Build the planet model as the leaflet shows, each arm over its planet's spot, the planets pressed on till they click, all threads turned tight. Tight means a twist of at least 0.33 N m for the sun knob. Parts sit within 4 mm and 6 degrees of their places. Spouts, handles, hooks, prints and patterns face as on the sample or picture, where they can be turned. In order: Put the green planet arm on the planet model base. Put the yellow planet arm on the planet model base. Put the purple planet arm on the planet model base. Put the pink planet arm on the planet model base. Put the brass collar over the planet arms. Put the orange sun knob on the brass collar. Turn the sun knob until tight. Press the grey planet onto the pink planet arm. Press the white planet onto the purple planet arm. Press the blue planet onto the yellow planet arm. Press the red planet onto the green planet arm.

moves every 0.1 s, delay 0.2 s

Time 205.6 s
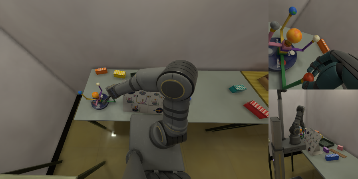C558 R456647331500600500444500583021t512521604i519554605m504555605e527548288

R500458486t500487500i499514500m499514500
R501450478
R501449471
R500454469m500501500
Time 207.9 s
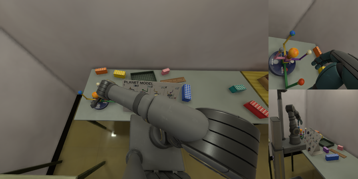C558 R455618316500600500444500583065t513500604i518578605m503578605e533543254

hold
hold
hold
hold
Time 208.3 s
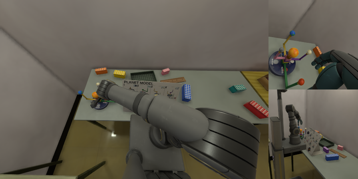C558 R455618316500600500444500583065t513500604i518578605m503578605e533543254

done
